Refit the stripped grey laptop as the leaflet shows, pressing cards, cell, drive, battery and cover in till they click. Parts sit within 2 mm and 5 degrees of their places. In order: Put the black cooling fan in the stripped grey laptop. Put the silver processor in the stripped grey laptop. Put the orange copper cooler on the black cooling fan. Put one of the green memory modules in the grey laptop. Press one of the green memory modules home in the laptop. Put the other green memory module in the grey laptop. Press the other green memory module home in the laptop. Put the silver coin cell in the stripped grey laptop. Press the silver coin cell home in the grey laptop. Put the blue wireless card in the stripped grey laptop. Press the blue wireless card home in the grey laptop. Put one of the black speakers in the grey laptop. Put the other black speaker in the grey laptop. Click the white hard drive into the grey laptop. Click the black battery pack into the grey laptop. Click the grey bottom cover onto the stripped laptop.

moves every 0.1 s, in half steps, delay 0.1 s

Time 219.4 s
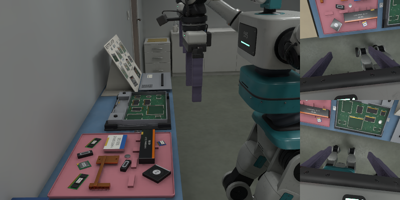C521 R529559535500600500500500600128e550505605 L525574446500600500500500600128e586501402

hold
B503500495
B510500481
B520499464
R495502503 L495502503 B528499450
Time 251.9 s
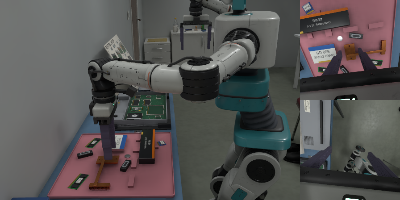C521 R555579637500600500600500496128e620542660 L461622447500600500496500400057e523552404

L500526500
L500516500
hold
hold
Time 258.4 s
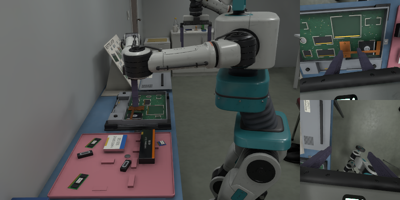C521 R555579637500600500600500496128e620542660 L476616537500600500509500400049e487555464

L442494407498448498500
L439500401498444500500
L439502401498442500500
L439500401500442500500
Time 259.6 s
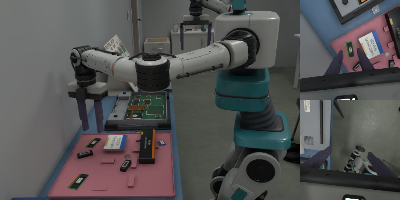C521 R555579637500600500600500496128e620542660 L441619480501600501594499465049e497554431

L498520498
L500510500
hold
L500500500
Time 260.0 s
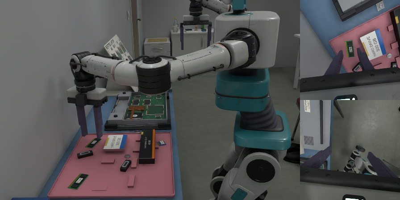C521 R555579637500600500600500496128e620542660 L441623479500600500594500467049e498556430

hold
L500502502
L500510502
L502520502
L502526502
L500526502
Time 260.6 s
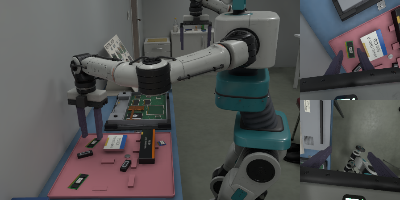C521 R555579637500600500600500496128e620542660 L441625479501600500594500467049e498557430

L500518500
L500512500
hold
hold
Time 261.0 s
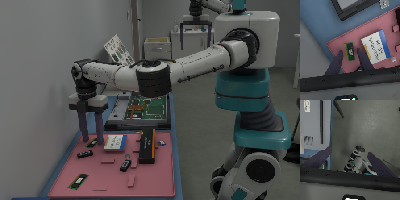C521 R555579637500600500600500496128e620542660 L441629480501600500594500467049e498558430

L500500500500500502476
hold
hold
hold
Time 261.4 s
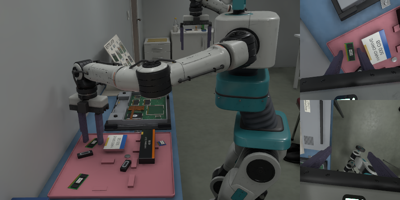C521 R555579637500600500600500496128e620542660 L441630480500600500594500467046e498559430

hold
hold
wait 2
L500490500
L500478500
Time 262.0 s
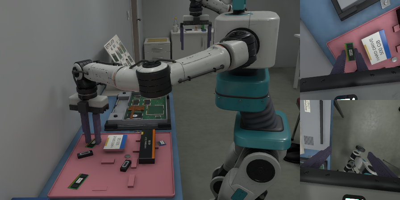C521 R555579637500600500600500496128e620542660 L441630480500600500594500467029e498559430

L500460502e496476501
L503448506e496472501
L513446520500498498500e495480505
L525454542500496498500
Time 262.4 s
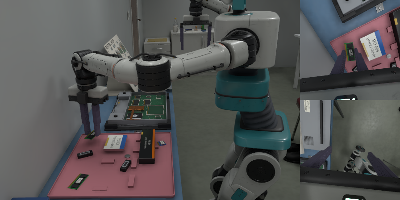C521 R555579637500600500600500496128e620542660 L442620481500600500594500467029e498554430

L539470570498494498500
L552486590498490498500
L558496603500490500500
L562500607502490500500
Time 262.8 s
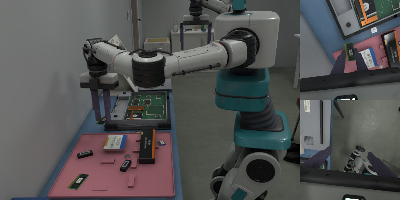C521 R555579637500600500600500496128e620542660 L451614497500600499596500473029e495553435

L564502610502488498500e478502560
L564500610500488498500e476496573
L564500610500490498500
L564500610500490500500
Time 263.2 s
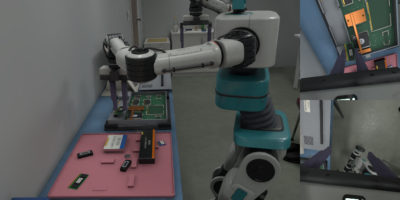C521 R555580637500600500600500496128e620542660 L465615522501600499598499481029e489553449

L562498609502488500500
L562500607502488500500
L560502605502488500500e501500597
L557504601502490500500e507498596
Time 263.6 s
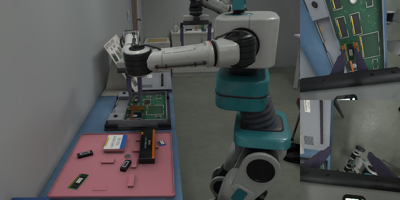C521 R555579637500600500600500496128e620542660 L478615546500600499599500490029e486554469

L549512583502492500500e510502576
L536522561502494500500
L519528537502496500500
L510532517
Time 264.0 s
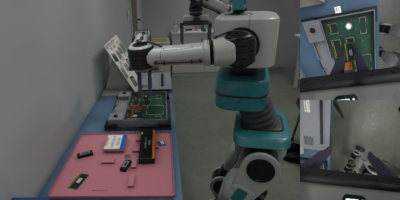C521 R555579637500600500600500496128e620542660 L488618563500600500600500495029e488555487

L503528505
L500518500
hold
L500502500
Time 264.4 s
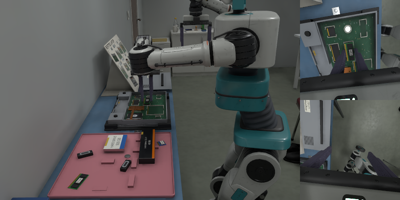C521 R555579637500600500600500496128e620542660 L489623564500600500600500496029e489558488

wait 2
L500502502
L500504502
hold
L500504500
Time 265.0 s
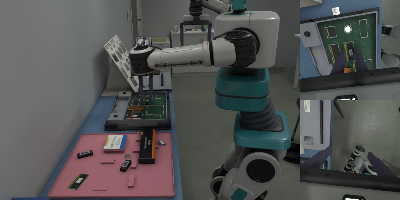C521 R555579637500600500600500496128e620542660 L488624564500600500600500496029e489559489

L500506500
hold
L498502500
hold
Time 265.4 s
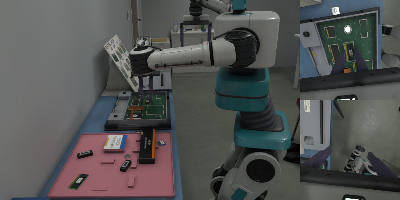C521 R555579637500600500600500496128e620542660 L488624564500600500600500496029e489559489

hold
hold
L500502500500500500510
hold
hold
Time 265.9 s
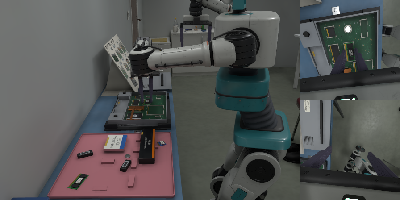C521 R555579637500600500600500496128e620542660 L488625564500600500600500496029e489559489

hold
L500498500
L500490500
L500486500
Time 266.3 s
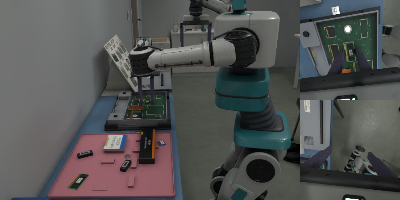C521 R555579637500600500600500496128e620542660 L488624564500600500600500496039e489559489

L500490500
hold
hold
L500500500500500500461
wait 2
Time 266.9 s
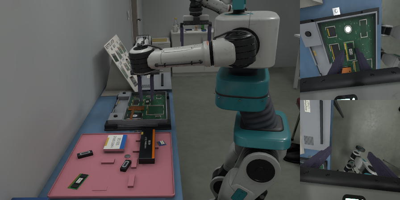C521 R555579637500600500600500496128e620542660 L488623564500600500600500496039e489558489

hold
hold
hold
hold
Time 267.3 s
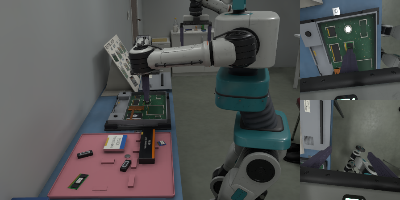C521 R555579637500600500600500496128e620542660 L488623564500600500600500496000e489558489

L500508500
L500516500
L500522500
L500524500
L500512500
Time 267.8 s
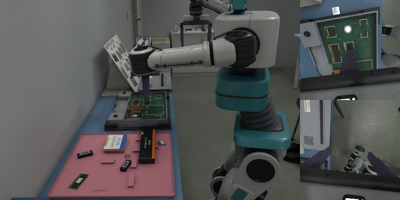C521 R555579637500600500600500496128e620542660 L488624564500600500600500496000e489559489

L500496500
L500494500
L500494500
hold
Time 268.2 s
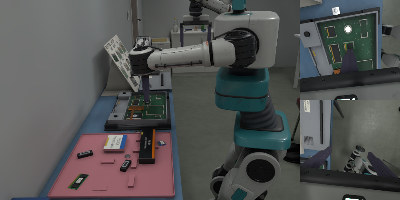C521 R555580637500600500600500496128e620542660 L488624564500600500600500496000e489559489

hold
L500490500
L500480498500498500500
L496472487500496500500
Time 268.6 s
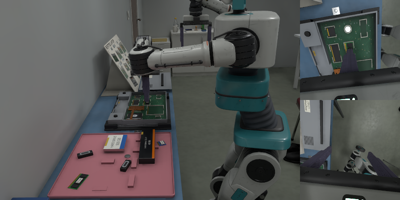C521 R555579637500600500600500496128e620542660 L488623564500600500600500496000e489558489

L490468472500492498540
L481470447500486498540e489484450
L472478422500480500540e488486426
L467490403500474500540e491494404
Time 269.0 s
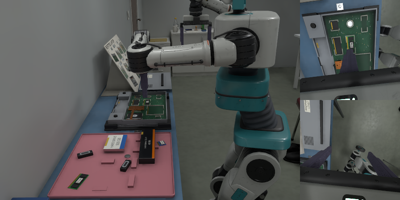C521 R555579637500600500600500496128e620542660 L486616557501600501600499502000e487555482

L463500390498470500540e498502397
L461500386498470498540e507504392
L461500386500470498533e515498393
L461500386498468500500
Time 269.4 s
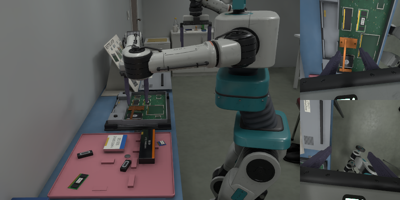C521 R555579637500600500600500496128e620542660 L478615534500600501597499524075e487555459

L461500386498468500500
L461500386498470500500
L459500385498470500500
L459500385498470500500
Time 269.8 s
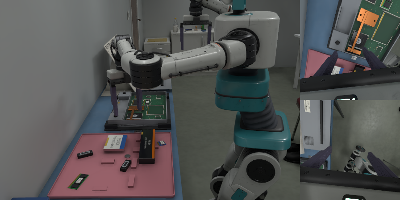C521 R555579637500600500600500496128e620542660 L470615508500600501589499546088e494555437

L461502386498470500500e544490429
L461500386500470500500e547488434
L459500385500470500500e544494445
L459502385498468500500e541492453
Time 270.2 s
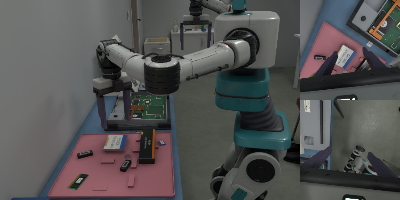C521 R555579637500600500600500496128e620542660 L460615480500600501574499568088e507553418

L461500386498468500500
L461498386498470500500
L461500386498470500500
L459500385500470502500
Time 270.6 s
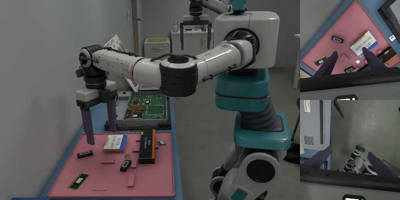C521 R555579637500600500600500496128e620542660 L453615457501600501558499581088e512552412

L461502388500470502500
L466508398498472502500
L469516415498476502500
L476526438498484500500
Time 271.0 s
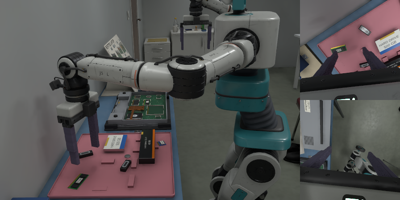C521 R555579637500600500600500496128e620542660 L445616433500600502538498592088e516552409

L485532462498490500500
L492528483
L499520496
L500512502
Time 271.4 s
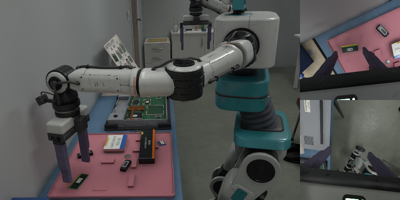C521 R555579637500600500600500496128e620542660 L441622423501600501530499595088e515554410

hold
L500500500
hold
L500500500
L500510502
